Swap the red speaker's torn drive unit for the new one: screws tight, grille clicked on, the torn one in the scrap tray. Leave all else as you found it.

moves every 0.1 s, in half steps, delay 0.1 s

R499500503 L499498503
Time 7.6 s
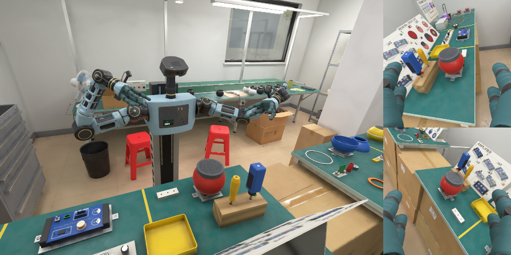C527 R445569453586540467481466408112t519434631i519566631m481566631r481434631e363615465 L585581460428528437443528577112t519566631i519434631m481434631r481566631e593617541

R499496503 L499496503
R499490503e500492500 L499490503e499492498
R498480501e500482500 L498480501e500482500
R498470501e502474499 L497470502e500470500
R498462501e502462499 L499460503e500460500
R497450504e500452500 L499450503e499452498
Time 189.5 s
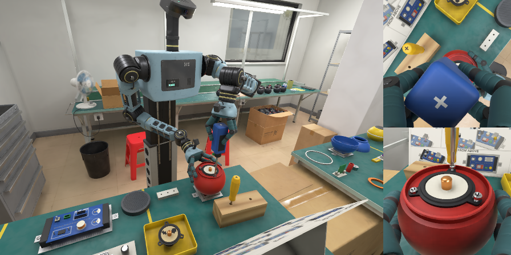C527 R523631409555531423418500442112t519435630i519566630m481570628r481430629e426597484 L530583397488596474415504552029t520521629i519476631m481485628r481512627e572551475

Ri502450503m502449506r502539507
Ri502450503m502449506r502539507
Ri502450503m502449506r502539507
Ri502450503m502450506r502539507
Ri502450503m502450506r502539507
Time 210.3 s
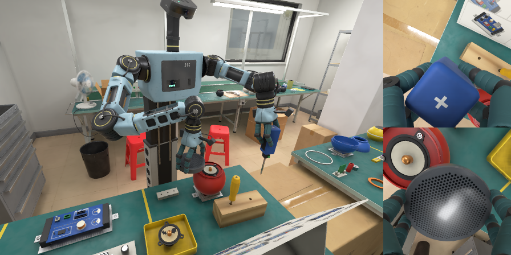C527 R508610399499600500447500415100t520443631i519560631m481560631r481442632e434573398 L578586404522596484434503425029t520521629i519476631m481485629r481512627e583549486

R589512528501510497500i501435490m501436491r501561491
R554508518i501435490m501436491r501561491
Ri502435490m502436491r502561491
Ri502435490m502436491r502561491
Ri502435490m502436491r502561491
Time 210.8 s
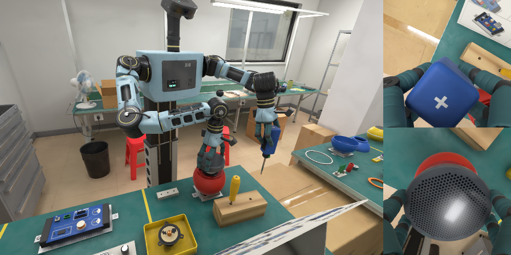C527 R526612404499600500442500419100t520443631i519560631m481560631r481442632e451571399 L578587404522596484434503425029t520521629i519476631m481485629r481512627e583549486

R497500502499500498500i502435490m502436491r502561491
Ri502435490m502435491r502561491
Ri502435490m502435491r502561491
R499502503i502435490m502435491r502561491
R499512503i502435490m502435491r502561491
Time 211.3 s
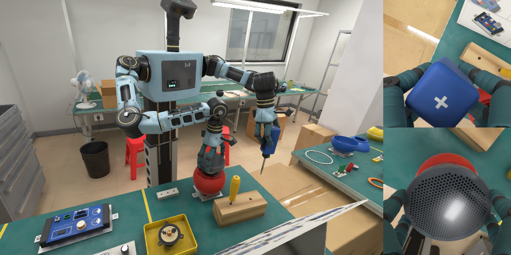C527 R526612404500600500442500419100t520443631i519560631m481559631r481442632e451571399 L578587404522596484434503425029t520521629i519476631m481485629r481512627e583549486

R497524504i502435490m502435491r502561491
R497530504t498542498i502435490m502435491r502561491
R497528504i502435490m502435491r502561491
R499520503i502435490m502435491r502561491
R497516504i502435490m502435491r502561491
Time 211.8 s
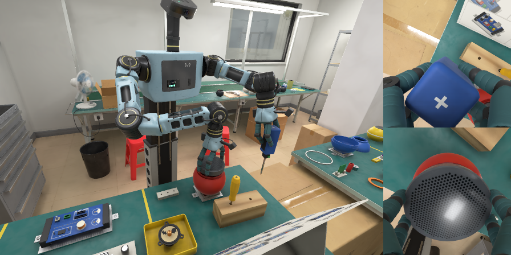C527 R526617405500600500442500419100t520443631i519560631m481560631r481442632e450573400 L578586404522596484434503425029t520521629i519476631m481485629r481512627e583549486

R499512503i502435490m502435491r502561491
R498512501i502435490m502435491r502561491
R498512501i502435490m502435491r502561491
R497512502i502435490m502435491r502560491
R499512503i502435490m502435491r503560491
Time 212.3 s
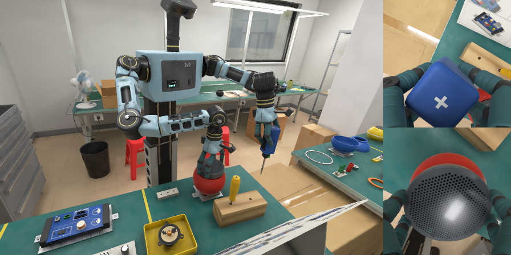C527 R526620405500600500442500419100t519443631i519560631m481560631r481442632e450574401 L578586404522596484434503425029t520521629i519476631m481485629r481512627e583549486

R499514503i502435490m503435491r503560491
R499520503i503435490m503435491r503560491
R498524501i503435490m503435491r503560491
R498524501t499541498r500562490
hold
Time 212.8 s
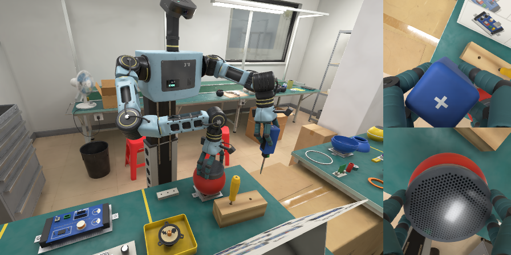C527 R526621405500600500442500419100t519443631i519560631m481560631r481443632e450574401 L577586404522596484434503425029t520521629i519476631m481485629r481512627e583549486

hold
R498514501t499540499i500436491m500437492r500561491
R498506501
R499500503t499539499i500438492m500438493r500560492
R499494503
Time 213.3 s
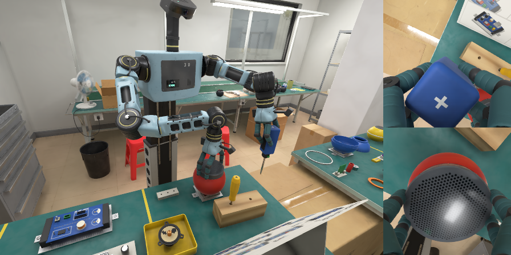C527 R526621405500600500442500419100t520443631i519560631m481560631r481443632e450574401 L578587404522596484434503425029t520521629i519476631m481485629r481512627e583549486

R499492503
hold
hold
hold
R499496503t499520502i500468502m500468502r500531501
R499500503t499500500i500499500m500501500r500499500
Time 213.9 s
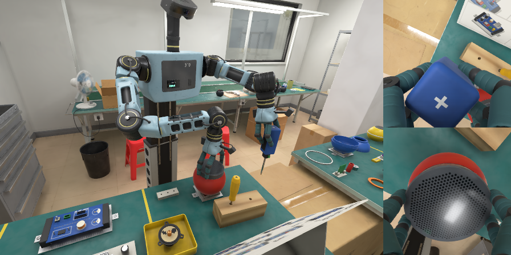C527 R526621405499600500442500419100t520443631i519560631m481560631r481443632e450574401 L578586404522596484434503425029t520521629i519476631m481485629r481512627e583549486

Rt500498500i500502500m500502500r500498500
Rt500496500i500504500m500504500r500496500 L496498500
Rt500489499i500509498m500509498r500490498 L484502479
Rt499486497i500512496m500512496r500486496 L467508454
Rt499490497i500509496m500509496r500491497 L448514424
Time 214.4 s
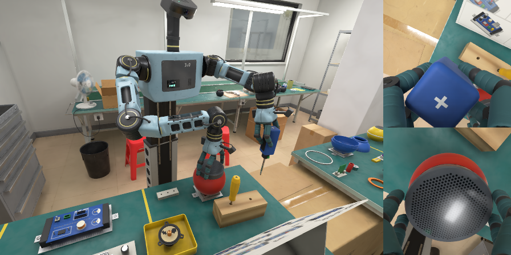C527 R526621405500600500442500419112t520435630i519567630m481567630r481435631e450574401 L576587402522596484434503425029t520521629i519476631m481485629r481512627e582549485

R496496500t499497498i500503499m500502499 L435516404i500536482r500477487e414482413
R494472501i500499500 L433516405499500498500e405478416
R493446499499500498500i500498501 L442514420e407480428
R483428486493496488500 L459514447e428490453
R471428473485494477500 L475518472e454494471
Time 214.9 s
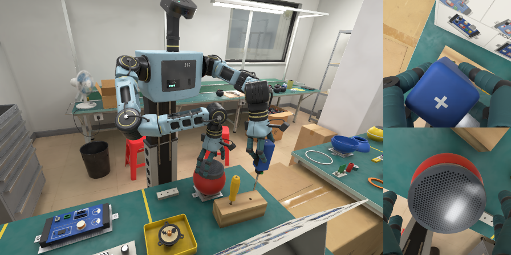C527 R526615404501600500442500419112t519429628i519572628m481572628r481428628e450573400 L565591383522596485434504425029t520521629i519476630m481485629r481512627e566546468

R455442452475490464500 L488522491e476502486
R442462438469488453500 L495522498
R434476427465484446500 L498520501
R430480424465484442500e319468512 L497516504
R429482423465484442500e318448526 L497514504
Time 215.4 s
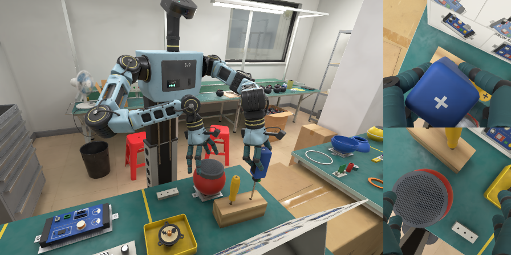C527 R516605391533593482449501414112t519429628i519572628m481572628r481428628e427570396 L563597380523596485434503425029t520521629i519476630m481485629r481512627e560546465

R433482425468484442500 L500512504
R440482433471486448500 L500512504
R449484446475488455500 L501510506
R468490467483492470500 L503508505
R484496484491494484500
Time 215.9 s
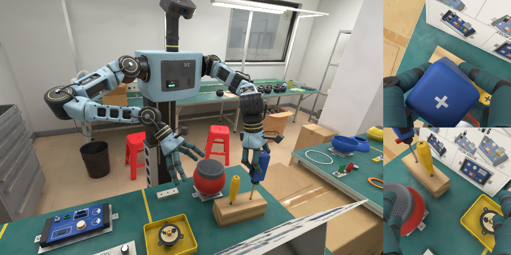C527 R504601376567568469458500409112t519429628i519572628m481572628r481428628e393557403 L562600380523596485434504425029t520521629i519476630m481485629r481512627e559548465

hold
hold
hold
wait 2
R501498506 L498494505
R501498506
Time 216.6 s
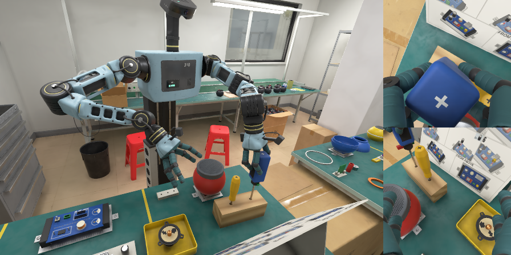C527 R503601374570564469460500408112t519429628i519572628m481572628r481428628e390553405 L563600380522596485434504425029t520521629i519476631m481485629r481512627e559548465

hold
hold
hold
L500514504
L500532504
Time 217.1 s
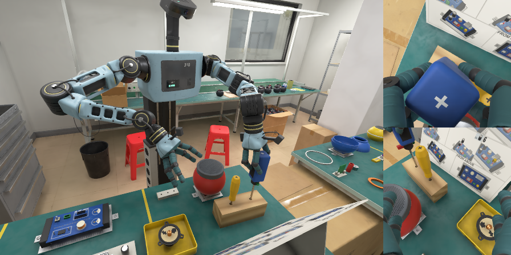C527 R503601375570564469460500408112t519429628i519572628m481572628r481428628e390554405 L562600380523596485434504425029t520521629i519476631m481485629r481512627e559548465

L500546504
R500498504 L500548504497500499500
L500540504
L500530504
L500524504
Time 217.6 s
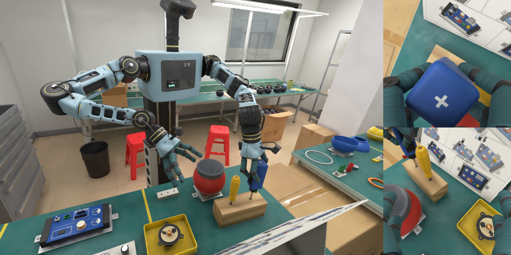C527 R503601375570564469460500408112t519429628i519572628m481572628r481428628e390554405 L563610380523596484434503425029t520521629i519476631m481485629r481512627e558552465

L499520503
hold
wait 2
L502498503
hold
L502500503500500500500t499483494i500528488m500521489r500482491
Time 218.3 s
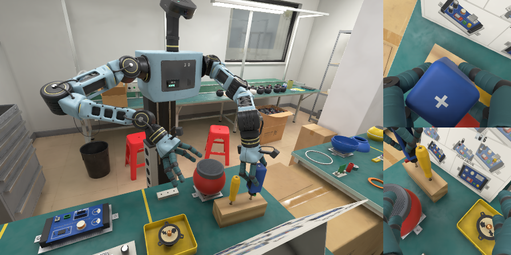C527 R503601375570564469460500408112t519429628i519572628m481572628r481428628e390554405 L562613380523596484434503425029t520521629i519476631m481485629r481512627e557554465

Lt500494498i500510497m500508497r500494497
L499498503t500501500i500499500m500499500r500501500
Lt500503500i500497500m500497500r500503500
Lt499505500i500496500m500495500r500505500
Lt499518501i500484500m500478501r500524503
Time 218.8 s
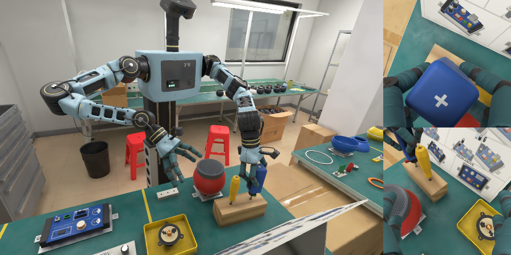C527 R503601375570564469460500408112t519429628i519572628m481572628r481428628e390554405 L563614380522596485434504425034t520523629i519473631m481483629r481514627e556554465

Lt499520501i500482500m500474501r500529503
Lt499512501i500488500m500479501r500521503
Lt499503500i500497500m500491501r500509501
Li500502500m500499501
Lt500498500
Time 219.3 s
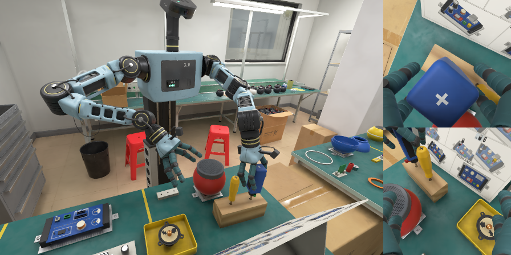C527 R503601375570564469460500408112t519429628i519572628m481572628r481428628e390554405 L562613380523596484434504425067t519541631i519458631m481459630r481539631e557554465

hold
Lm500501500
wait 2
L500470504
L500440504
L500410504
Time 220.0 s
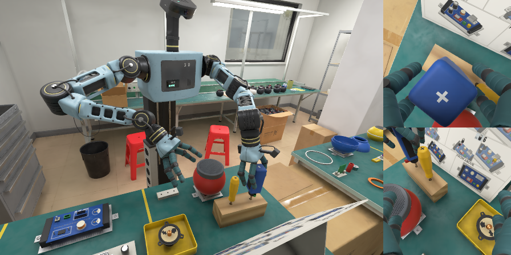C527 R503601375570564469460500408112t519429628i519572628m481572628r481428628e390554405 L562611380523596484434503425064t519540631i519460631m481460631r481539631e557554465

L500396509497502499500
L503396535493508495500e559468524
L509404566487516489500
L514422602481526486500
L518442625477530483500
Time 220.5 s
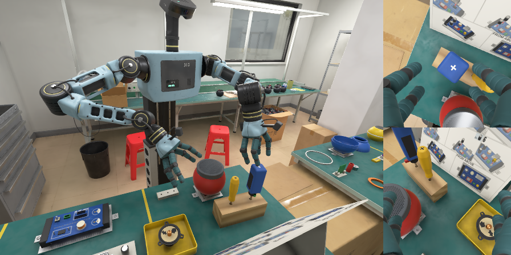C527 R503601375570564469460500408112t519429628i519572628m481572628r481428628e390553405 L563590386526594477429502429063t519540631i519460631m481460631r481539631e568548470

L514460623478530485500
L510470600482524487500
L505484562490516494500
R497500499
L499500507
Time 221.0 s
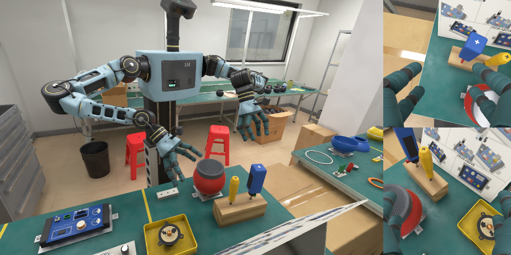C527 R503601375570564469460500408112t519429628i519572628m481572628r481428628e390553405 L566582406529586458418500443063t519540631i519460631m481460631r481539631e587550493

L498500501502500499500
hold
hold
hold
hold
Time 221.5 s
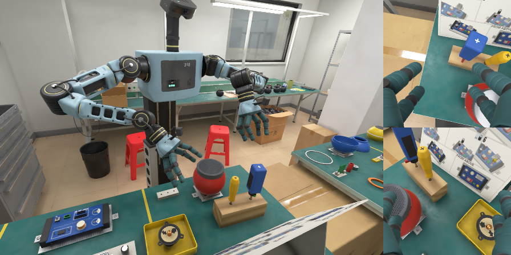C527 R503601375570564469460500408112t519429628i519572628m481572628r481428628e390553405 L565582406529587459418500443063t519540631i519460631m481460631r481539631e587550494

hold
hold
hold
hold
hold
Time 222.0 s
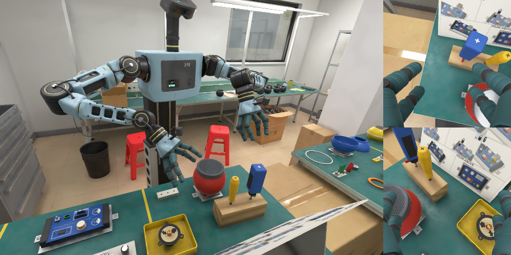C527 R503601375570564469460500408112t519429628i519572628m481572628r481428628e390553405 L565582406529587459418500443063t519540631i519460631m481460631r481539631e587550494

hold
hold
hold
hold
hold
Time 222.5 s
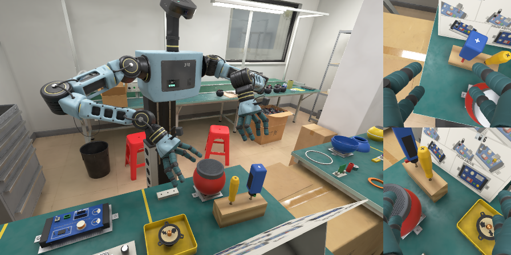C527 R503601375570564469460500408112t519429628i519572628m481572628r481428628e390553405 L565582406529587459418500443063t519540631i519460631m481460631r481539631e587550494

done
